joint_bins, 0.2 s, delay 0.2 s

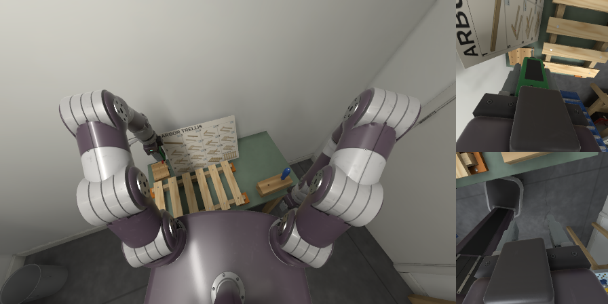R joints 29 24 23 148 1 -16 -50, 211 -272 195, 1 -1 -100, 34 -94 1, 62. L joints 21 22 30 91 0 34 -95, 441 337 256, 4 1 -100, -96 -28 -5, 46. Torso joints 858. Base. Camera 14 0 902, 56 0 -83, 0 -100 0

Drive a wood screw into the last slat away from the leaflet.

128 128 128 128 128 128 128 169 106 112 135 147 127 118 146 99 128 128 128 128
